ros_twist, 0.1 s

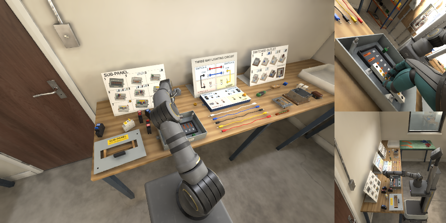R 481 -75 70, 3 -1 -100, -99 -10 -3, 6, tips 14 31 104, 18 50 106, 4 49 105. Base. Camera 15 133 682, 64 -22 -74, -32 -95 0

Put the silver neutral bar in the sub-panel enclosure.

twist: {linear: {x: 0.005, y: -0.005, z: -0.026}, angular: {x: 0.02, y: 0.12, z: 0.06}}
gripper: {position: 0.000}
thumb: {thumb_x: 0.000, thumb_y: 0.000, thumb_z: 0.000}
index: {index_x: 0.000, index_y: 0.000, index_z: 0.000}
middle: {middle_x: 0.000, middle_y: 0.000, middle_z: 0.000}
cmd_vel: {linear: {x: 0.000, y: 0.000}, angular: {z: 0.00}}
